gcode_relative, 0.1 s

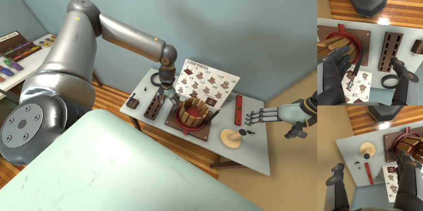R 496 -274 370, -1 0 -100, 0 100 0, 126, tips 0 -75 145, 23 74 147, 0 74 147, -23 74 147. L 455 186 249, 1 -6 -100, -15 99 -6, 100, tips 0 61 146, 23 -56 147, 0 -56 147, -23 -56 146. Base. Camera 114 36 798, 45 28 -85, 52 -85 0

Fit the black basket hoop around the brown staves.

T1 G91 G1 X-0.1 Y0.6 Z0.2
T2 G91 G1 X11.1 Y24.8 Z-0.7 A0.6 B0.3 C3.1 S83.2
T2 M100 (thumb) 0.0 -11.1 0.9
T2 M100 (index) 0.0 5.9 1.0
T2 M100 (middle) 0.0 6.8 0.7
T2 M100 (ring) 0.0 6.3 0.9
